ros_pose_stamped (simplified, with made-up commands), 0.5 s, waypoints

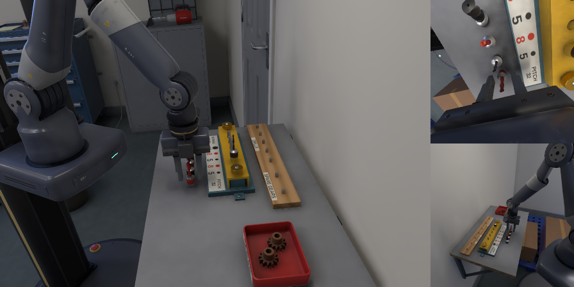R 442 71 36, -1 0 -100, 87 50 0, 37. Base. Camera 815 -479 502, -41 76 -50, 90 44 -7
pose: {position: {x: 0.4419, y: 0.0710, z: 0.0357}, orientation: {x: -0.502, y: -0.865, z: 0.001, w: 0.004}}
gripper: {position: 0.0371}
base: {forward: 0.0000, left: 0.0000, turn_left: 0.000}

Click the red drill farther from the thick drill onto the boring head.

pose: {position: {x: 0.4420, y: 0.0709, z: 0.0161}, orientation: {x: -0.502, y: -0.865, z: 0.000, w: 0.003}}
base: {forward: 0.0001, left: 0.0000, turn_left: 0.000}
